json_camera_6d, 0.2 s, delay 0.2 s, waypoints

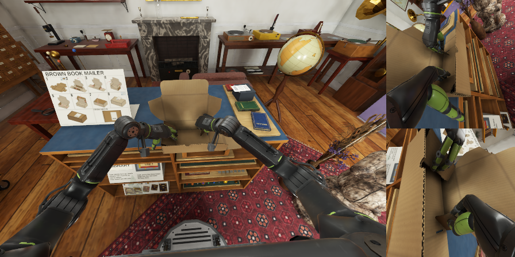R 53 5 691, 7 26 96, -85 -49 20, 0, tips 12 43 121, 16 53 126, 6 45 63, -10 43 56, -22 42 51. L -137 70 627, -7 53 84, -86 39 -32, 96, tips 15 12 123, 21 -106 124, 4 -107 125, -12 -103 122, -28 -104 103. Base. Head -4 47. Camera 1393, 0 -68 -73
{"right": {"position": [0.053, 0.005, 0.691], "rotation": [-0.519, 0.834, -0.189, -0.852, -0.485, 0.197], "gripper": 0.000, "thumb": [0.012, 0.043, 0.121], "index": [0.016, 0.053, 0.126], "middle": [0.006, 0.045, 0.063], "ring": [-0.010, 0.043, 0.056], "little": [-0.022, 0.042, 0.051]}, "left": {"position": [-0.137, 0.070, 0.627], "rotation": [0.497, 0.753, -0.431, -0.865, 0.389, -0.318], "gripper": 0.096, "thumb": [0.015, 0.012, 0.123], "index": [0.021, -0.106, 0.124], "middle": [0.004, -0.107, 0.125], "ring": [-0.012, -0.103, 0.122], "little": [-0.028, -0.104, 0.103]}, "base": [0.000, 0.000, 0.000], "head": [-0.069, 0.819]}

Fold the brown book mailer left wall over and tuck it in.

{"right": {"position": [0.052, 0.018, 0.701], "rotation": [-0.511, 0.833, -0.212, -0.856, -0.469, 0.219], "gripper": 0.000, "thumb": [0.021, 0.075, 0.102], "index": [0.026, 0.012, 0.098], "middle": [0.006, 0.045, 0.062], "ring": [-0.011, 0.043, 0.056], "little": [-0.021, 0.041, 0.052]}, "left": {"position": [-0.142, 0.067, 0.635], "rotation": [0.436, 0.805, -0.403, -0.898, 0.356, -0.259], "gripper": 0.096, "thumb": [0.015, 0.012, 0.123], "index": [0.021, -0.105, 0.125], "middle": [0.004, -0.107, 0.125], "ring": [-0.014, -0.106, 0.122], "little": [-0.028, -0.104, 0.102]}, "base": [0.000, 0.000, 0.000], "head": [-0.059, 0.816]}
